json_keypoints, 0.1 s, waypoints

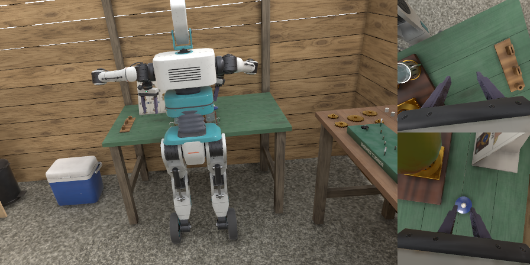R 543 -161 823, 0 26 -97, 100 0 0, 37. L 306 292 861, -3 5 -100, 28 96 4, 76. Base. Camera -1606 -114 1619, 89 4 -45, 0 -100 -10
{"right": {"points": [543.3, -191.3, 939.2, 514.8, -160.6, 823.2, 571.7, -160.5, 823.2]}, "left": {"points": [309.8, 286.0, 980.4, 319.2, 338.1, 862.5, 292.4, 246.2, 858.7]}, "base": [0.0, 0.0, 0.000]}

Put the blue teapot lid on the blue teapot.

{"right": {"points": [543.5, -191.2, 939.1, 514.8, -161.0, 823.0, 571.8, -160.8, 823.0]}, "left": {"points": [309.7, 355.9, 959.2, 310.6, 403.9, 839.2, 309.8, 308.0, 839.2]}, "base": [0.1, 0.0, 0.000]}
